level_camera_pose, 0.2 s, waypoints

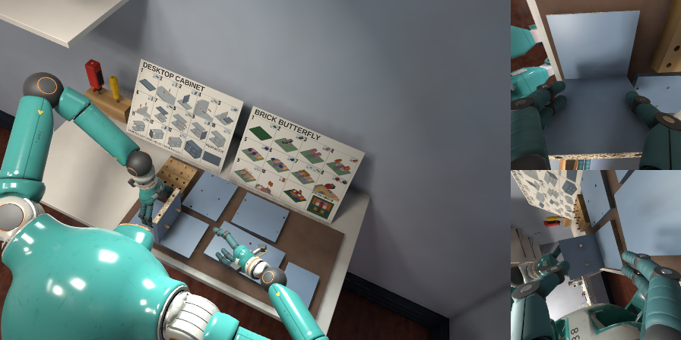R 45 1154 547, -63 44 64, 24 90 -37, 76, tips 0 -48 146, 12 46 147, -12 46 147. L -149 1177 657, 22 97 -9, 49 -3 87, 88, tips 0 53 146, 12 -51 147, -12 -52 146. Base. Camera 1284, 11 80 58, 99 -13 0
R511788387437544564524590463076t500500500i500500500m500500500 L463794414522597491549497587088t500500500i500500500m500500500 B500500500

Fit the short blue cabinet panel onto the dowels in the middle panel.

R517788385444552564523584451124t500474498i500526498m500526498 Lm500499500
